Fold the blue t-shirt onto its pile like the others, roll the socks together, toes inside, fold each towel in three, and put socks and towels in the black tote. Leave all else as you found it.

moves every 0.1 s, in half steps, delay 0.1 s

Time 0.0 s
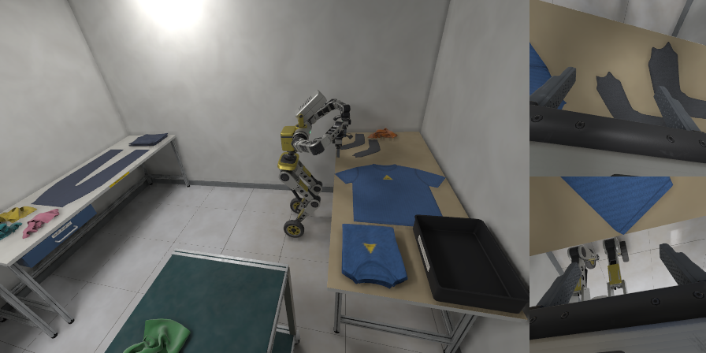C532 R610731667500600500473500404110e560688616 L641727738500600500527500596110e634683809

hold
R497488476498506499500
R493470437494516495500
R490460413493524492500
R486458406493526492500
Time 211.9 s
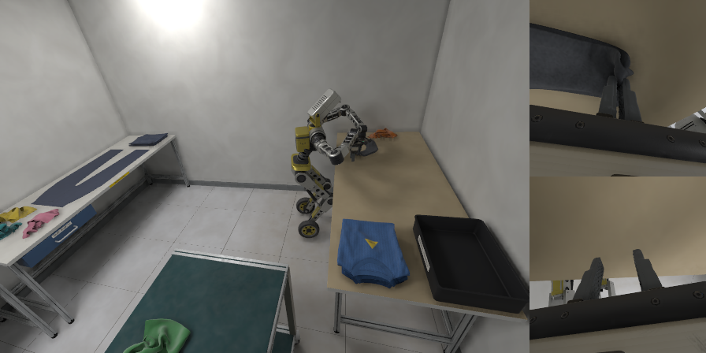C532 R636747664500600500490500400042e591706609 L669770727487599493411485458005e657696796

L501482502488500529500
L502482499486500529500
L502480499486500529500
L501480502488500529500
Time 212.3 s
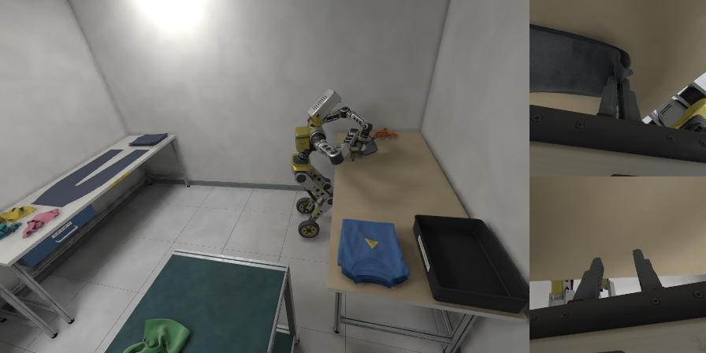C532 R636747664500600500490500400042e591706609 L669766727466592484416462461005e658702800

L500482500487500527500
L500488500
L500496500497500505500
hold
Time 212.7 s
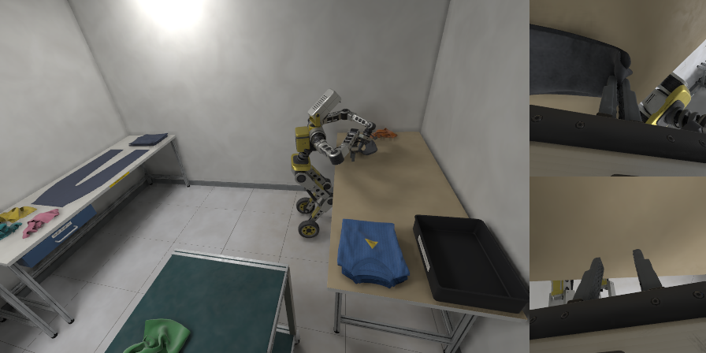C532 R636747664500600500490500400042e591706609 L669763727452585477423447464005e659707800

hold
hold
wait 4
L507500502496500507500
L512500507494500514500
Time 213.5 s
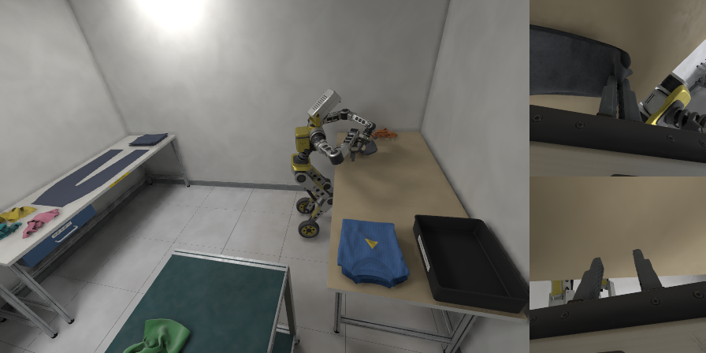C532 R636747664500600500490500400042e591706609 L670763727452585477423447464005e659707800

L515500508493500519500
L517500507493500517500
L517500507493500517500
L517498507493500517500
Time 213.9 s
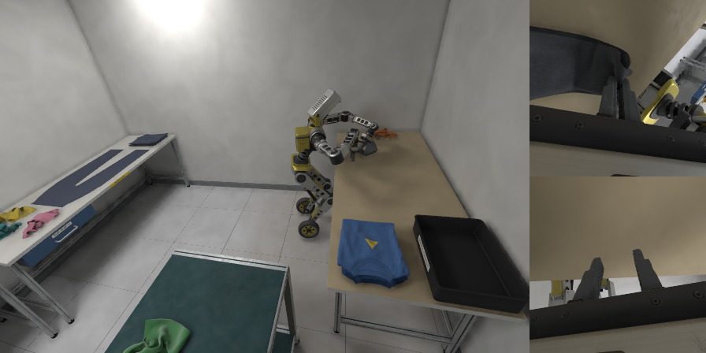C532 R636747664500600500490500400042e591706609 L673763728442577473431436467005e659711799

L517504509492500515500
L519508509493500512500
L519510509495500512500
L519508509495500512500
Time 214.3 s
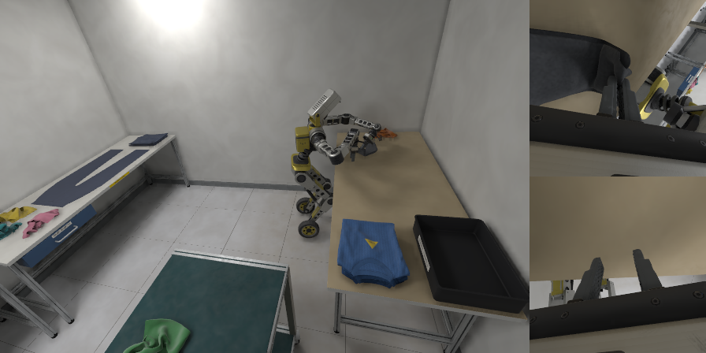C532 R636747664500600500490500400042e591706609 L677763730434568469438427471005e659716795

L519510509495500512500
L517510509495500510500
L512514507
L507516504
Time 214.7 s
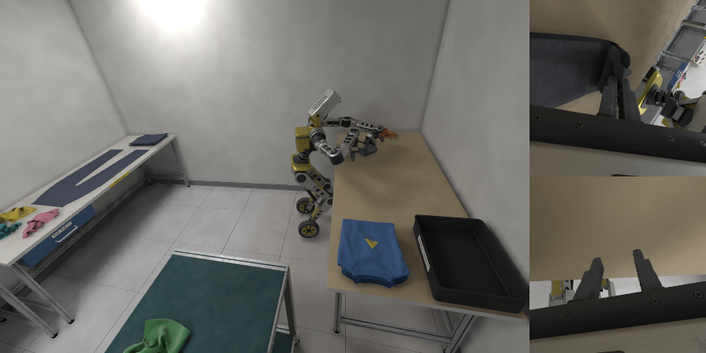C532 R636747664500600500490500400042e591706609 L681766732429562466444421474005e659721788

L505518503
L507516504
L507516504
L507516502
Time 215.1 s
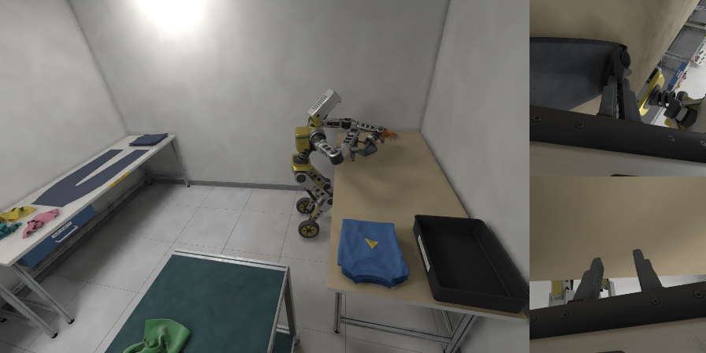C532 R636747664500600500490500400042e591706609 L683769733429562466444421474005e658723784

L504512501
hold
hold
hold
L501502502501500498500
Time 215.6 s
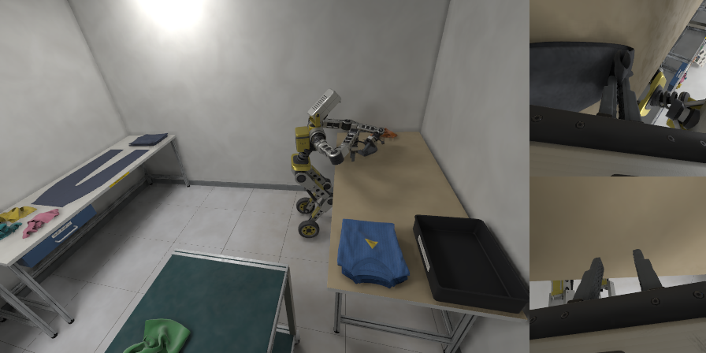C532 R636747664500600500490500400042e591706609 L683771733429562466444421474005e658724781

L501506502503500495500
L501506502503500495500
hold
L500500500
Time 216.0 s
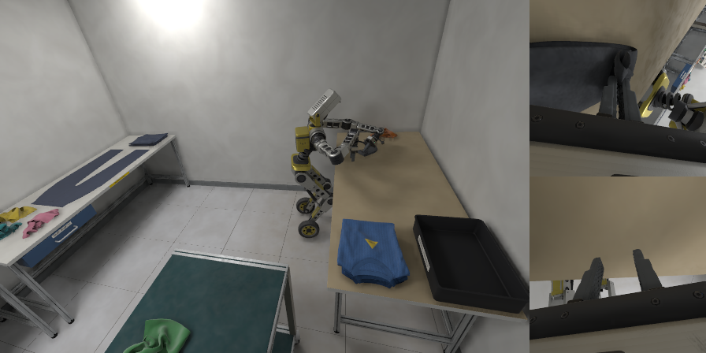C532 R636747664500600500490500400042e591706609 L683772733431564467442423472005e658724783

hold
L500500500500500500510
L500500500500500500509
hold
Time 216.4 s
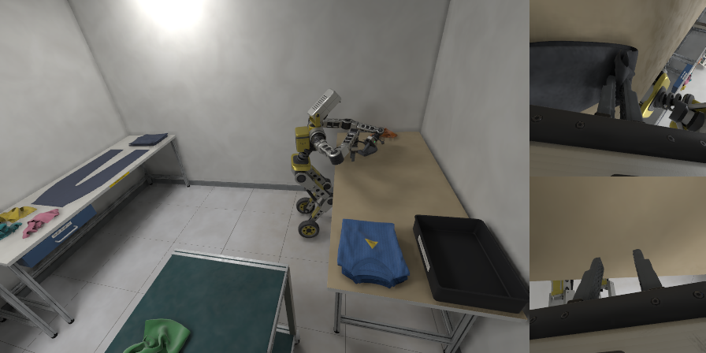C532 R636747664500600500490500400042e591706609 L683772733431565467442424472015e658724783

hold
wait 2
L507498502
L514496506501500498500
L517496509
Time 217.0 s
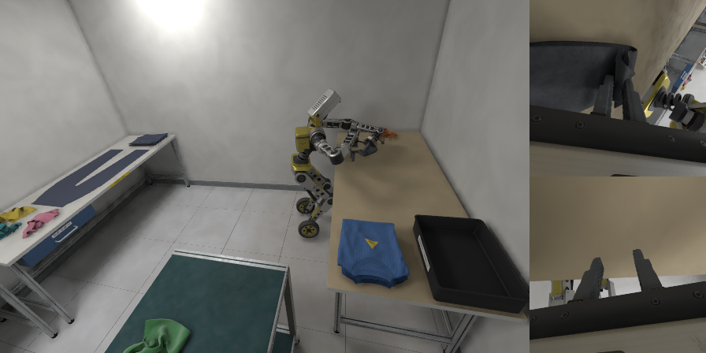C532 R636747664500600500490500400042e591706609 L684772734431565467442424472014e658724782

L515492508501500498500e485504438
L507494504e487504452
hold
hold
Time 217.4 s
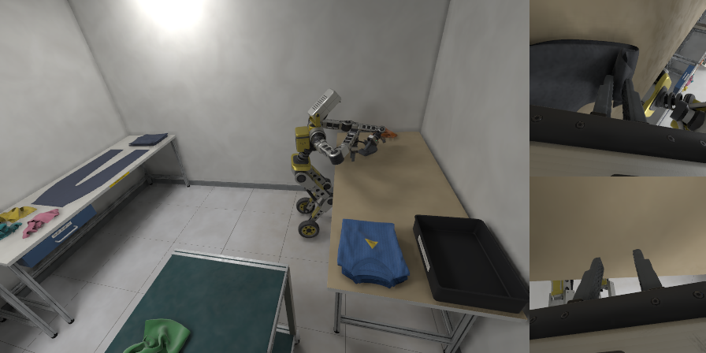C532 R636747664500600500490500400042e591706609 L687770735432566468441425472014e656724772

hold
hold
hold
L504496501504500493500e518488551
L504488499506500486500
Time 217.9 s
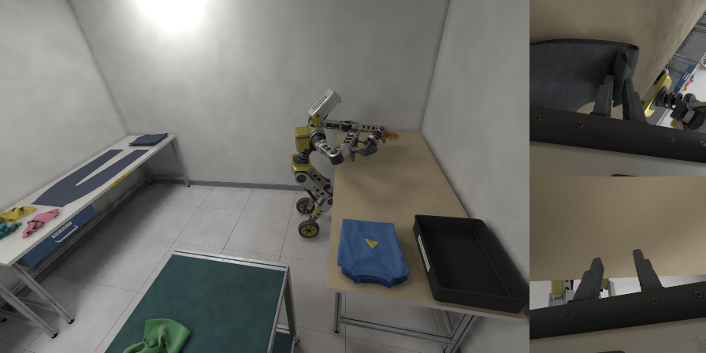C532 R636747664500600500490500400042e591706609 L687770735432566468440425472014e656724772

L504480501505500484500
L502480499507500483500
L504476501509500476500
L501478502512500471500
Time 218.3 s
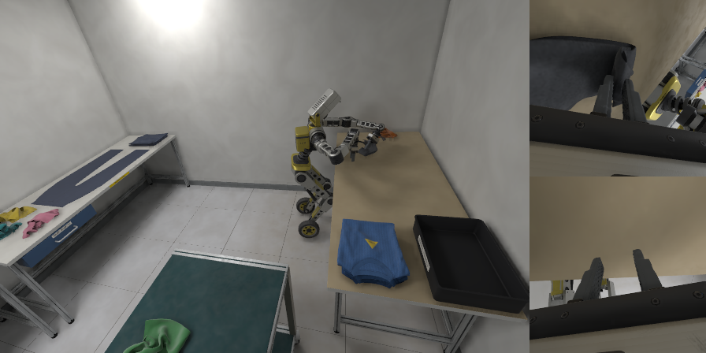C532 R636747664500600500490500400042e591706609 L688767735440575472432434468014e659719787

Re500502500 L493486496513500469500e501454546
L485494492515500468500
L481496491514500471500
L481494491513500469500
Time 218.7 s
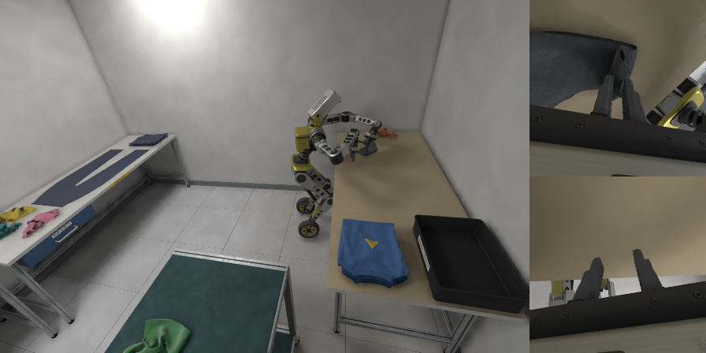C532 R636747664500600500490500400042e591706609 L686764734459589481419454462014e659710797

L481496491513500469500
L481494491513500469500
L483494491513500469500
L483494493515500468500
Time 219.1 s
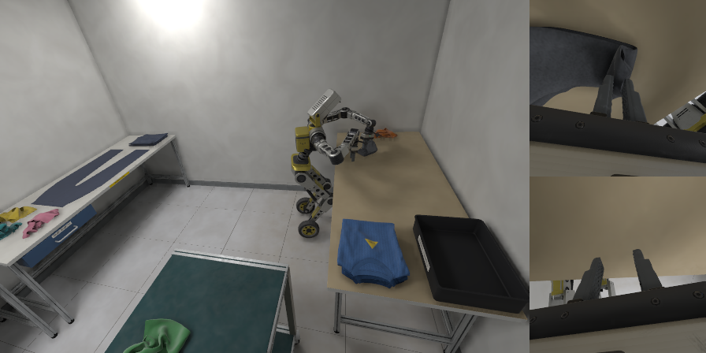C532 R636747664500600500490500400042e591706609 L682763733481598490412478459014e658702801

L483492493516500470500
L483492491514500471500
L483492491513500469500
L483492493513500473500
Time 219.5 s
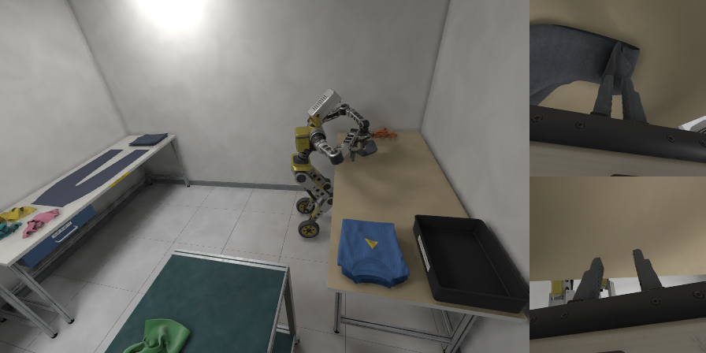C532 R636747664500600500490500400042e591706609 L679762731504600501410504458014e657694798

L491496497506500486500
hold
hold
hold
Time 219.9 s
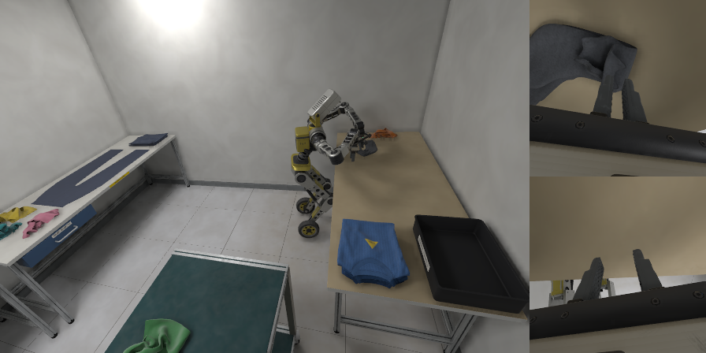C532 R636747664500600500490500400042e591706609 L677761730516598507411518458014e655690795

hold
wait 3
L502500499502500499540
L504506501503500495540
L507514502503500491540
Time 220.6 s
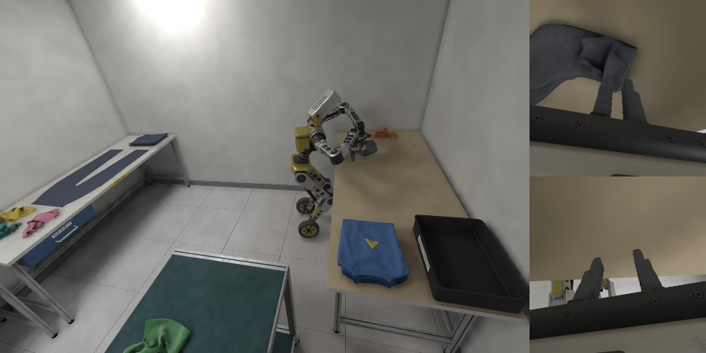C532 R636747664500600500490500400042e591706609 L677761730516598507411518458019e655690795

L507518504505500490512
L507518504505500490500
L505518503
L503522503
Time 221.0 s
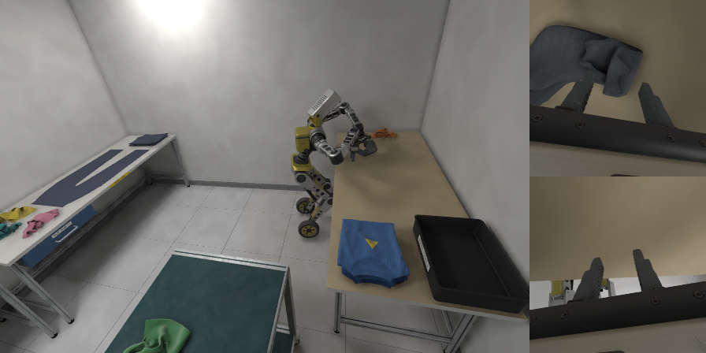C532 R636747664500600500490500400042e591706609 L678764730523597510412525459062e655690793

L502524501
L502522499
L502522501
L502522501
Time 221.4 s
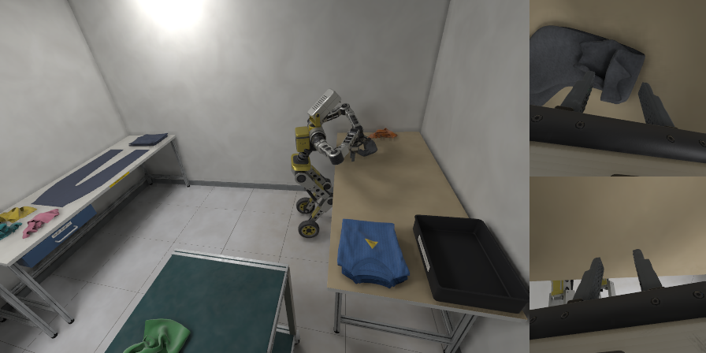C532 R636747664500600500490500400042e591706609 L679769731524597511413526459062e656692792

L502522501
L502520499e501504496
L500514500
L500504500
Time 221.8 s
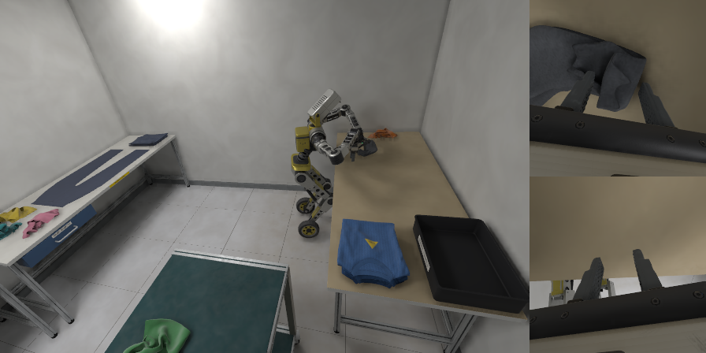C532 R636747664500600500490500400042e591706609 L679774731523597511413526459062e657694792

hold
hold
L500500500500500500497
hold
L500500500500500500497
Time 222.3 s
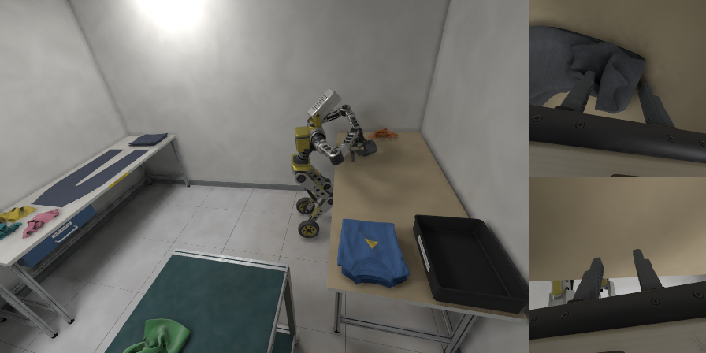C532 R636747664500600500490500400042e591706609 L679774731524597511413526459060e657694791

hold
L500500500500500500497
hold
L500500500500500500497
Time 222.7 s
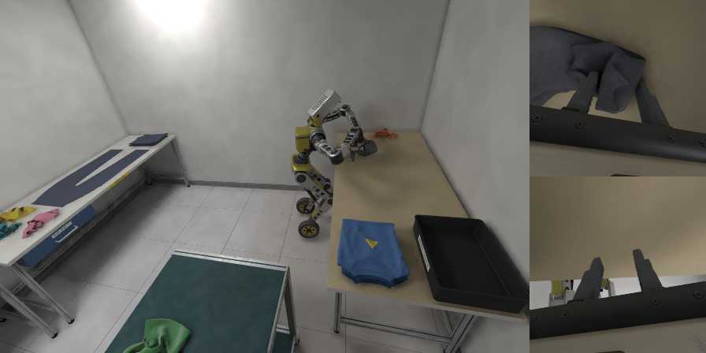C532 R636747664500600500490500400042e591706609 L679774731524597511413526459054e657694791

hold
L500500500500500500497
hold
L500500500500500500497
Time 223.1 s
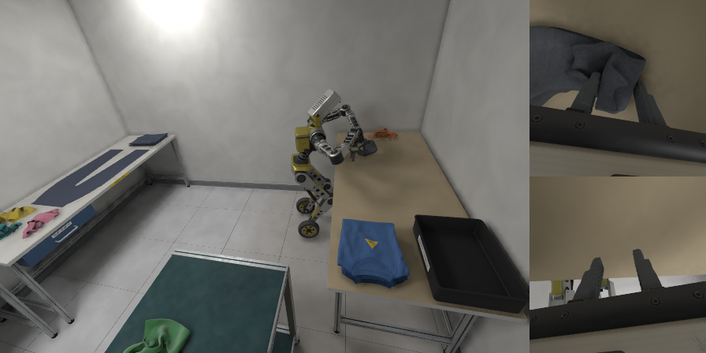C532 R636747664500600500490500400042e591706609 L679774731524597511413526459048e657694791

hold
L500500500500500500497
hold
L500500500500500500497
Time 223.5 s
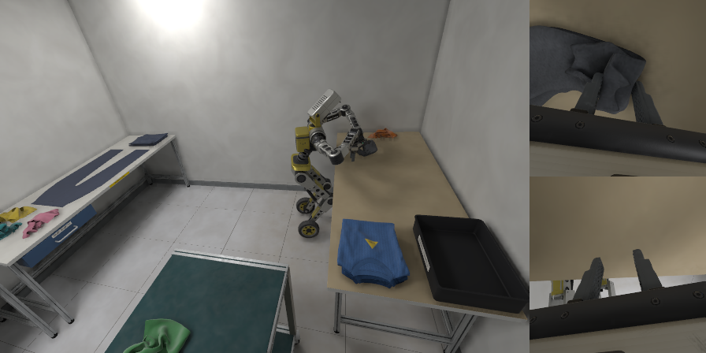C532 R636747664500600500490500400042e591706609 L679774731524597511413526459042e657694791

hold
L500500500500500500497
hold
L500500500500500500497
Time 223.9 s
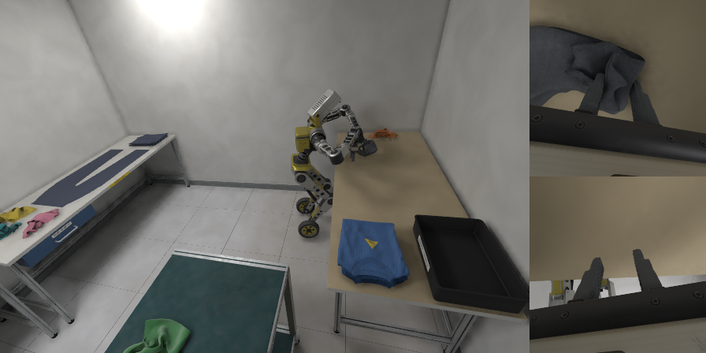C532 R636747664500600500490500400042e591706609 L679774731524597511413526459036e657694791

hold
L500500500500500500497
hold
L500500500500500500497
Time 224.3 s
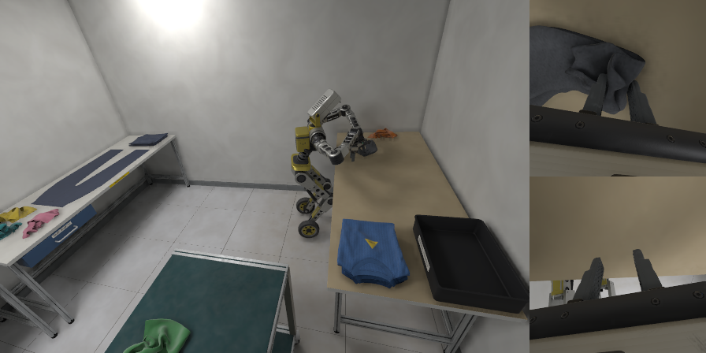C532 R636747664500600500490500400042e591706609 L679774731524597511413526459030e657694791

hold
L500500500500500500497
hold
L500500500500500500497
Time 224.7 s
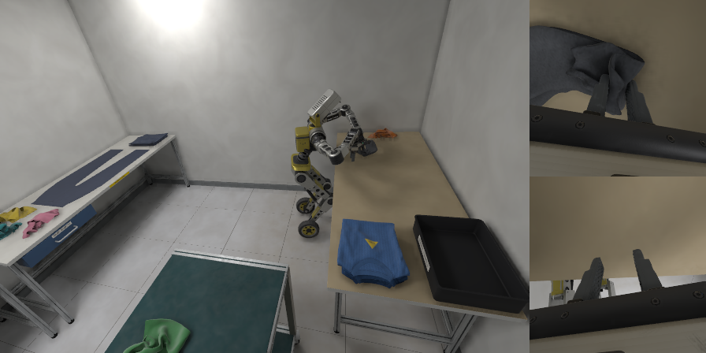C532 R636747664500600500490500400042e591706609 L679774731524597511413526459024e657694791

hold
L500500500500500500497
hold
L500500500500500500497
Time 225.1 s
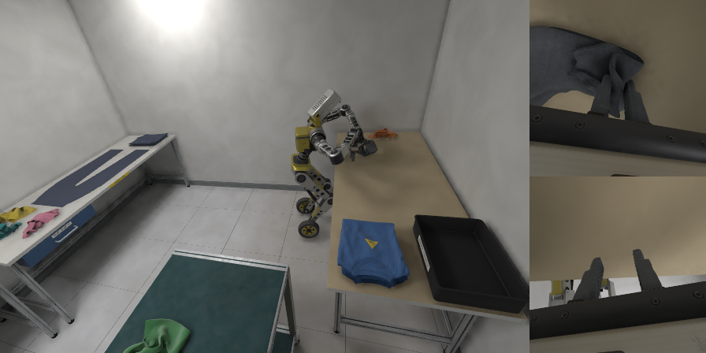C532 R636747664500600500490500400042e591706609 L679774731524597511413526459018e657694791

hold
L500500500500500500497
hold
L500500500500500500497
